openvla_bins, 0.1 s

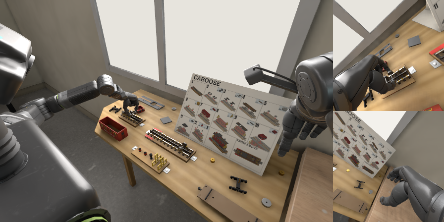R 274 68 394, 3 82 57, 64 -45 62, 62, tips 15 9 124, 21 85 126, 4 86 125, -12 86 122, -28 88 109. L -185 3 936, 4 82 57, -65 45 -61, 22, tips 15 -21 124, 16 -70 125, 7 -45 63, -10 -42 56, -22 -42 51. Base. Camera 586, -3 -82 -56

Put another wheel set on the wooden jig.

128 128 128 128 128 128 164 128 128 128 128 128 128 128 128 128 128 128 128 128 128 128 129 124 124 128 128 128 18 128 128 128 128 128 128 128 128 128 128 128 128 128 128 128 128 128 128
